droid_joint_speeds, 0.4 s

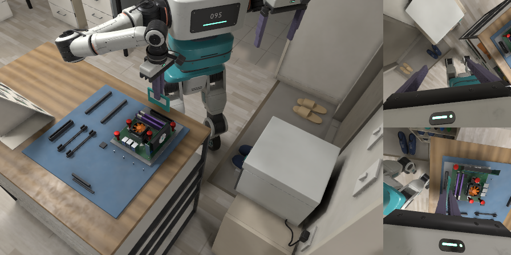R joints 86 72 -63 133 -75 108 30, 311 -287 153, 0 -1 -100, 55 -84 1, 6. L joints 129 35 -86 102 128 -108 74, 347 136 327, 0 0 -100, 0 -100 0, 128. Torso joints 351. Base. Camera 1029 -497 903, -56 28 -78, 38 92 6

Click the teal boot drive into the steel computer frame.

[-0.27, 0.02, -0.15, 0.10, -0.33, -0.25, -0.06, 1.00, 0.00, 0.00, 0.00, 0.00, 0.00, 0.00, 0.00, 0.00, 0.000, 0.000, 0.000, 0.000]
